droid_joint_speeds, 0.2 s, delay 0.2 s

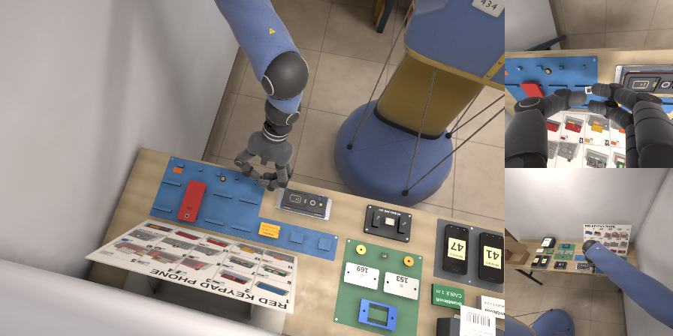R joints 112 61 -118 124 -71 -14 54, 694 -379 78, 32 -5 -95, -10 99 -9, 3, tips 0 -14 158, 15 13 161, -15 9 159. Torso joints 616. Base. Camera 1007 -214 1012, -33 -20 -92, -46 89 -3

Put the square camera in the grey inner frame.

[-0.10, -0.36, 0.15, -0.03, -0.05, 0.30, 0.37, 1.00, 0.000, 0.000, 0.000, 0.000, 0.000, 0.000, 0.000, 0.000, 0.000, 0.000, 0.000, 0.000, 0.00]
